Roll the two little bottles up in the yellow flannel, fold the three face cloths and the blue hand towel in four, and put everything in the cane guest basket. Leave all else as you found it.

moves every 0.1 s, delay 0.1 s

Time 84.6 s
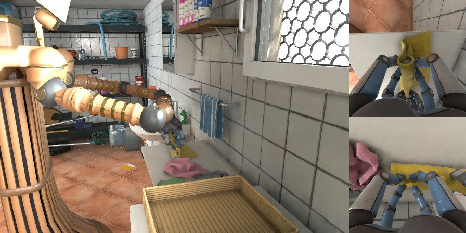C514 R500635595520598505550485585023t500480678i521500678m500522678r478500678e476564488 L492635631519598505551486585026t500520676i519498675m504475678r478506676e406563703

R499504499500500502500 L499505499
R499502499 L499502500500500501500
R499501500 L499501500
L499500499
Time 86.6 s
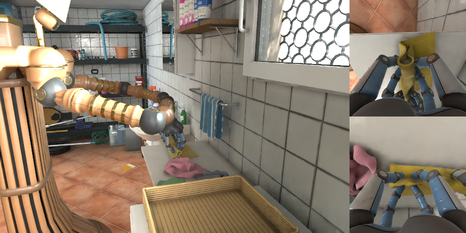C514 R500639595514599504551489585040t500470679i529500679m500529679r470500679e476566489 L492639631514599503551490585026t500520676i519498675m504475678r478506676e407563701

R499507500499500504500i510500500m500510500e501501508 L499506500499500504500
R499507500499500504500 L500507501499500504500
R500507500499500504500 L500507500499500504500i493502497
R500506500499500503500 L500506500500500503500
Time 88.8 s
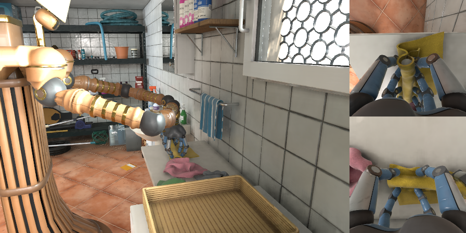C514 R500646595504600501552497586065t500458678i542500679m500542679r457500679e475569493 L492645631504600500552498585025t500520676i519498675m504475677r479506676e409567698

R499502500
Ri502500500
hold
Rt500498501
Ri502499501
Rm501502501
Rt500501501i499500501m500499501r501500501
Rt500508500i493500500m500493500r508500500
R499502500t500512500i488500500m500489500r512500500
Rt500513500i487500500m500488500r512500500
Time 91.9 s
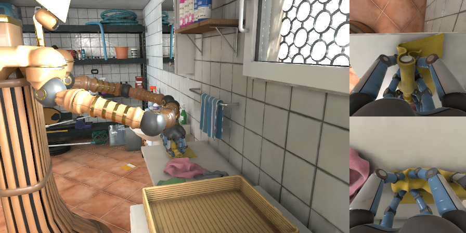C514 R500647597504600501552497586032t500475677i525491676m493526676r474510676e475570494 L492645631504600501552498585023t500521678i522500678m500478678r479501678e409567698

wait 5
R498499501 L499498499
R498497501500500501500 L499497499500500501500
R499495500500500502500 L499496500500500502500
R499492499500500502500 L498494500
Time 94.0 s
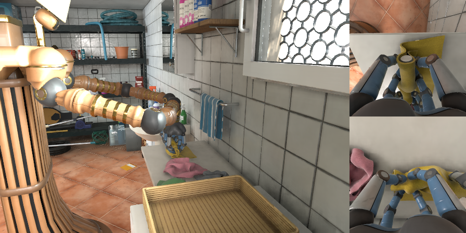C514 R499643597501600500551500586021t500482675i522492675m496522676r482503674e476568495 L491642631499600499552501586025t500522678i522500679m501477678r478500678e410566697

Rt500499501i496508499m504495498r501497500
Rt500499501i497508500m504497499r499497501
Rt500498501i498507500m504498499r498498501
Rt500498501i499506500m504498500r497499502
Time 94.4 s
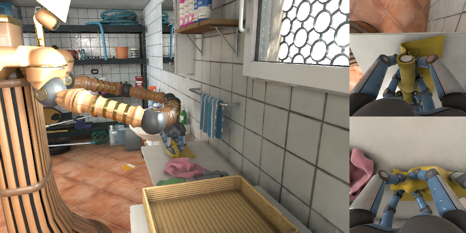C514 R499643597501600500551500586025t500480676i523494677m496524677r481501675e476568495 L491642631499600499552501586025t500522678i522500679m501477678r478500678e410566697

Rt500498501i499506500m504498500r497499502
Rt500498501i500505500m503498500r497499502
Rt500498501m503498499
Ri499504500m503498499r498500501
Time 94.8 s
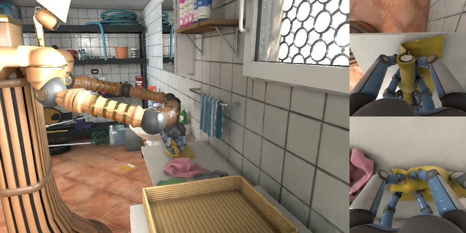C514 R499643597501600500551500586030t500477677i526496678m497527679r477500678e476568495 L491642631499600499552501586025t500522678i522500679m501477678r478500678e410566697

Rt500498501i500504500m502499499r497500500 Lm499500500
Rt500493501i505503500m502503500r492500501
Rt500487501i510503500m502509500r487500501
Rt500487500i511503500m502510500r487500501
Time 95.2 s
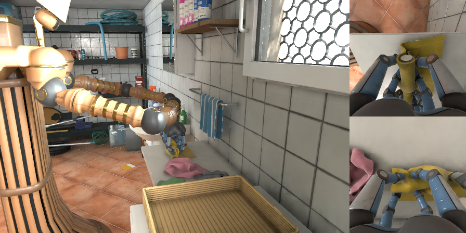C514 R499643597501600500551500586036t500474678i528497679m498529679r474500678e476568495 L491642631499600499552501586025t500522678i522500679m500477678r478500678e410566697

Ri509502500m501509499
Ri506501500m501505500r496500500
Rm500501500
Ri500500501
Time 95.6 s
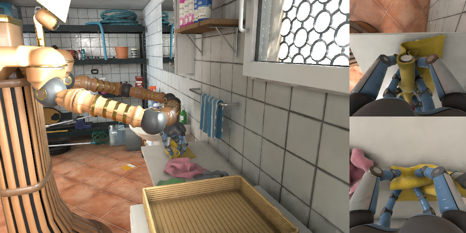C514 R499643597501600500551500586059t500462678i539500679m500539679r462500679e476568495 L491642631499600499552501586025t500522678i522500679m500477678r478500678e410566697

Ri499500500
Ri498500500
hold
hold
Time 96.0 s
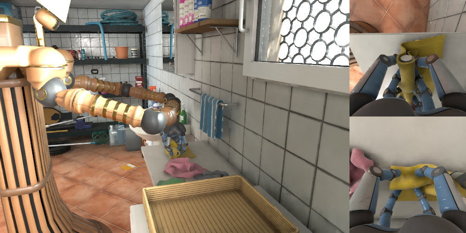C514 R499643597501600500551500586058t500461678i540500679m500539679r461500679e476568495 L491642631499600499552501586025t500522678i522500679m500477678r478500678e410566697

hold
hold
Rt500496500i504500500m500504500r496500500 Lt500502500i502500500m500499500r498500500
Lt500509501i508500501m500492501r491500501
Rm500503500 Lt500516501i516501501m500485501r484500501
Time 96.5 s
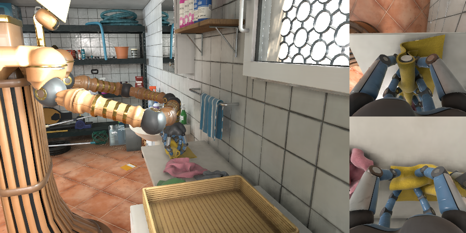C514 R499643597501600500551500586064t500458678i541500679m500542679r459500679e476568495 L491642631499600499552501586030t500525679i524499679m500475679r476500679e410566697

Lt500516500i516501500m500484500r484500500
Lm500487500r489500500
Lm500494500
Lt500501500i502500500
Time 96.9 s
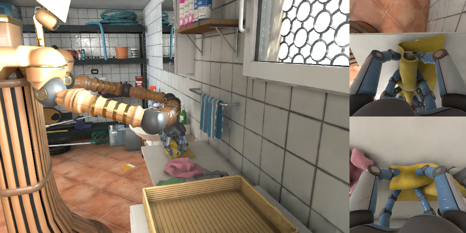C514 R499643597501600500551500586066t500457678i543500679m500543679r457500679e476568495 L491642631499600499552501586062t500541679i540500679m500459679r460500679e410566697

hold
hold
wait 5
R499498499 L499498499
R499497499 L499497500
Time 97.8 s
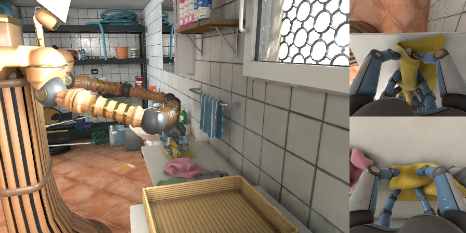C514 R499643597501600500551500586066t500457678i543500679m500543679r457500679e476568495 L491642631499600499552501586062t500541679i540500679m500459679r460500679e410566697

R500494499 L499494500
R500491498 L499491501
R501488497501501501500 L499488502501500499500
R501486497 L500486502
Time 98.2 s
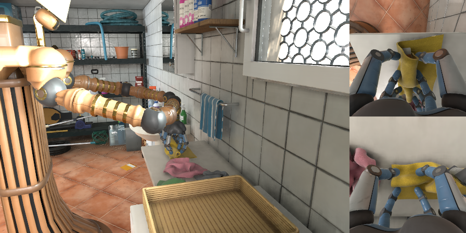C514 R499639596500600500552500585066t500457678i543500679m500543679r457500679e476567494 L491639631500600500552500586062t500541679i540500679m500459679r459500679e410564698

R502484496 L500484502
R502482496 L501483503
R504479496 L502479503e503489500
R505477495 L503477504e505485499
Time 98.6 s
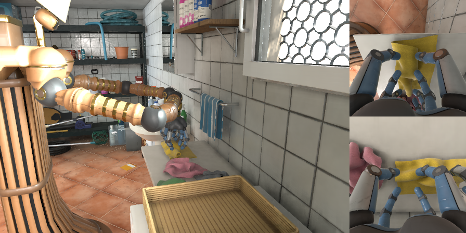C514 R500633595500600501552500585066t500457678i543500679m500543679r457500679e476565493 L491633632500600500552500586062t500541679i540500679m500459679r459500679e410561699

R506478495 L504477504
R505480496e503487501 L503480503
R504484496 L503484503
R503488497 L501489502
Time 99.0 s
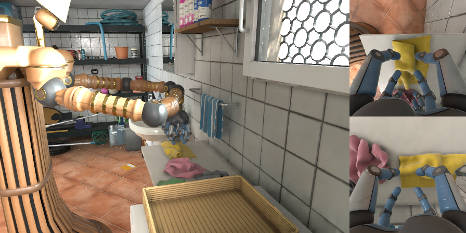C514 R503623593500600500552500585066t500457678i543500679m500543679r457500679e478559491 L493623634500600500552500586062t500541679i540500679m500459679r459500679e411556699

L500494501
hold
L499499499
hold
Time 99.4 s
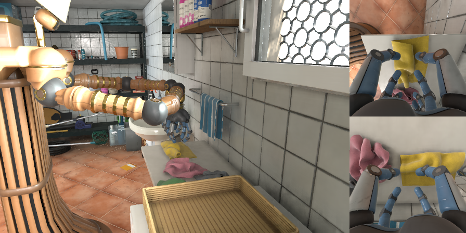C514 R504622592500600500552500585066t500457678i543500679m500543679r457500679e478557491 L494621635500600500552500586062t500541679i540500679m500459679r459500679e412554699

hold
L499499500
hold
hold
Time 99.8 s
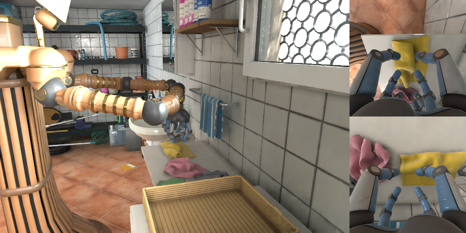C514 R504622592500600500552500585066t500457678i543500679m500543679r457500679e478557491 L494621635500600500552500586062t500541679i540500679m500459679r459500679e412554699

hold
hold
R499501497i499500500m500499500r501500500
R499505494t500506500i495500500m500495500r505500500
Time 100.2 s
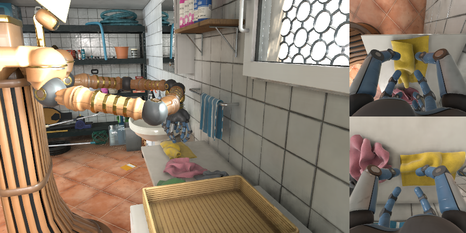C514 R504622592500600500552500585066t500457678i543500679m500543679r458500679e478558491 L494621635500600500552500586062t500541679i540500679m500459679r459500679e412554699

R500509492t500510500
R500512490t500504500i495500500m500495500r505500500
R499514490t500504500i495500500m500495500r505500500
R498516492i495500500m500495500r505500500
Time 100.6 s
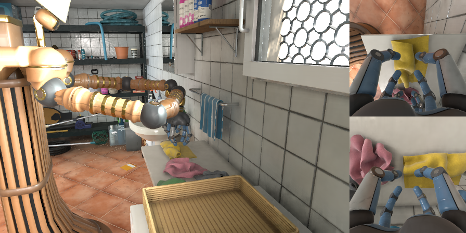C514 R504627588500600500552500585053t500465679i537500679m500537679r463500679e476561487 L494621635500600500552500586062t500541679i540500679m500459679r459500679e412554699

R498517495t500503499i496500498m500497498r503500498
R498517497t500508497i489500495m500489495r511500495e498508500
R498516498t500502500i496500499m500497499r504500499e499505502
R499513499t500505498i491500497m500491497r509500497e499506502
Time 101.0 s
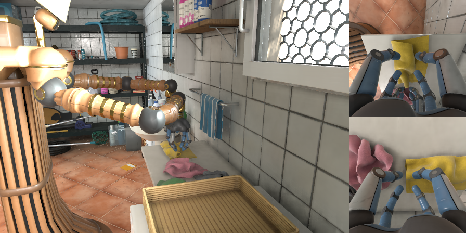C514 R504635586500600500552500585038t500471677i528500676m500528676r472500676e475564486 L494621635500600500552500586062t500541679i540500679m500459679r459500679e412554699

R499509500t500509496i486500494m500486494r514500494
R499506499t500496502i505500503m500505503r495500503
hold
Ri512500505
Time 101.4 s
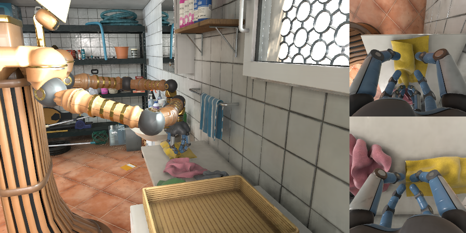C514 R504638586500600500552500585040t500470678i528500677m500528677r472500677e475566486 L494621635500600500552500586062t500541679i540500679m500459679r459500679e412554699

hold
Rm500501500
hold
R499500500
R499501500
R499502500
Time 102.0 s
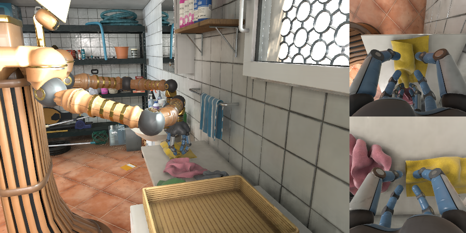C514 R504638586500600500552500585046t500467679i533500679m500532679r468500679e475566486 L494621635500600500552500586062t500541679i540500679m500459679r459500679e412554699

R499503500
R499503500
R499503500
R499504500
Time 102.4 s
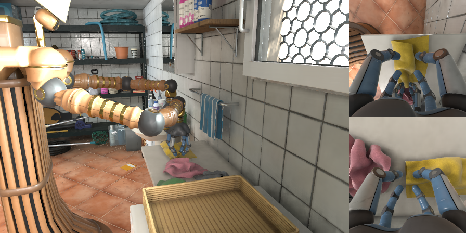C514 R504640586500600500552500585046t500467679i533500679m500532679r468500679e475567486 L494621635500600500552500586062t500541679i540500679m500459679r459500679e412554699

R499504500
R499503500
R499502500
R499501500
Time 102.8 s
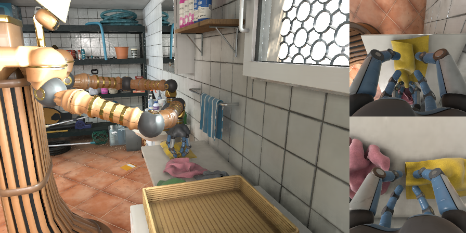C514 R504642586500600500552500585046t500467679i533500679m500532679r468500679e474568486 L494621635500600500552500586062t500541679i540500679m500459679r459500679e412554699

R499501499
R499500499
hold
hold
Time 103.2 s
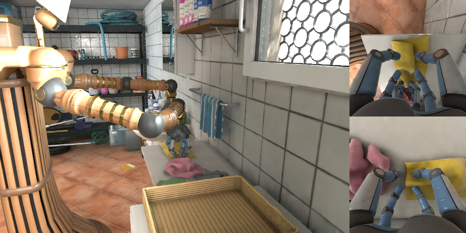C514 R504643586500600500552500585046t500467679i533500679m500532679r468500679e474569486 L494621635500600500552500586062t500541679i540500679m500459679r459500679e412554699

Rt500506500i495500500m500496500r505500500
hold
Rt500506500i495500500m500495500r506500500
Rt500506500i495500500m500495500r506500500
Rt500506500i495500500m500495500r506500500
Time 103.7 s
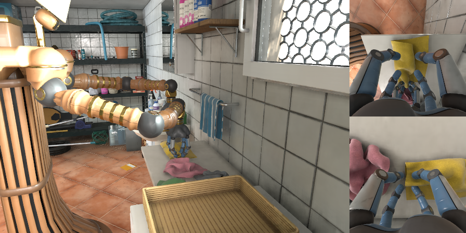C514 R504643586500600500552500585037t500473679i528500679m500529679r472500679e474569486 L494621635500600500552500586062t500541679i540500679m500459679r459500679e412554699

Rt500506500i495500500m500495500r506500500
Rt500506500i494500500m500495500r506500500
Rt500506500i494500500m500495500r506500500
Rt500506500i494500500m500495500r506500500
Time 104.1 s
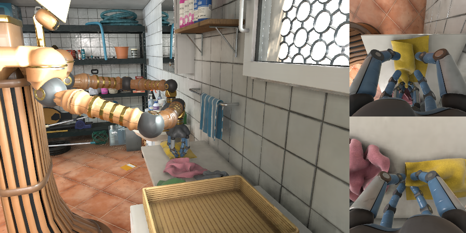C514 R504643586500600500552500585022t500481680i522500679m500522679r480500680e474569486 L494621635500600500552500586062t500541679i540500679m500459679r459500679e412554699

Rt500506499i494500499m500495499r507500499
Rt500506499i494500499m500494499r507500499
Rt500506499i494500499m500494499r507500499
Rt500506499i494500499r506500499
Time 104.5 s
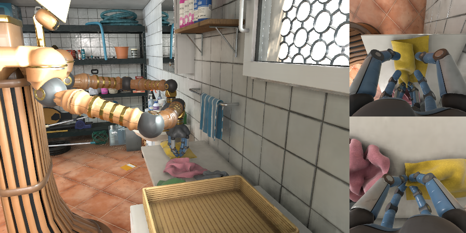C514 R504643586500600500552500585013t500487680i516500679m500519680r487500680e474569486 L494621635500600500552500586062t500541679i540500679m500459679r459500679e412554699

Rt500507499i494500499m501497499r507500499
Rt500502498i493500499r509500500
Rt500501498i492500498r509499500
Rt500507497i494500497m500493497r507499496
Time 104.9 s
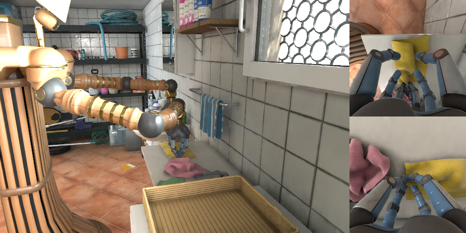C514 R504643586500600500552500585013t500488680i515500681m500520681r489500682e474569486 L494621635500600500552500586062t500541679i540500679m500459679r459500679e412554699

Rt500512495i487500492m500486493r514500490
Rt500516492i481500488m500480489r520500485
Rt500516491i478500486m500477487r522499484
Rr522499485
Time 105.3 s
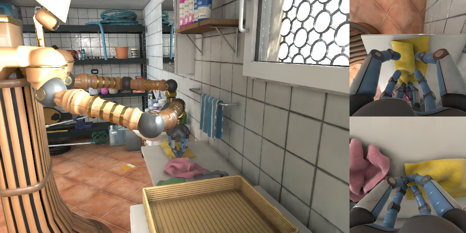C514 R504643586500600500552500585009t500491680i514501680m500519680r490501681e474569486 L494621635500600500552500586062t500541679i540500679m500459679r459500679e412554699

Rr522499486
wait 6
R499497500
R498495499
R497493499
R496491498
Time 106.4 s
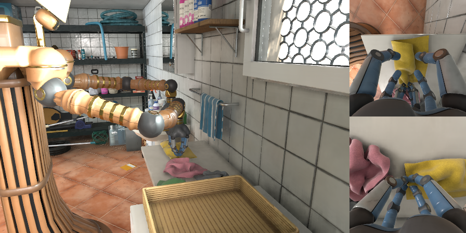C514 R504642586500600500552500585009t500491680i514501680m500519680r490501681e474568486 L494621635500600500552500586062t500541679i540500679m500459679r459500679e412554699

R495489498
R494489498
R494491498
R493492498
